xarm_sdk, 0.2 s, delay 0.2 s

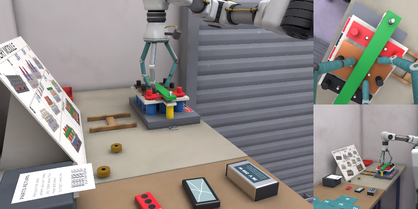R 425 -422 100, 0 0 -100, 100 -3 0, 55, tips 0 -32 199, 31 17 200, -30 17 199. Base. Camera 709 389 320, -31 -90 -31, -94 33 -1
arm.set_servo_cartesian([424.7, -421.7, 99.9, 180.0, 0.3, 88.3])
arm.set_gripper_position(268)
arm.move_thumb(0.0, -32.5, 199.1)
arm.move_index(30.7, 17.1, 199.9)
arm.move_middle(-29.7, 17.1, 199.2)
base.move(0.0, 0.0, 0.0)

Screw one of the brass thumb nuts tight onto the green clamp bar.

arm.set_servo_cartesian([456.9, -378.2, 130.3, 180.0, 0.3, 88.3])
arm.set_gripper_position(211)
arm.move_thumb(0.0, -26.6, 199.1)
arm.move_index(23.6, 14.1, 199.7)
arm.move_middle(-24.0, 14.1, 199.2)
base.move(0.0, -0.1, 0.0)
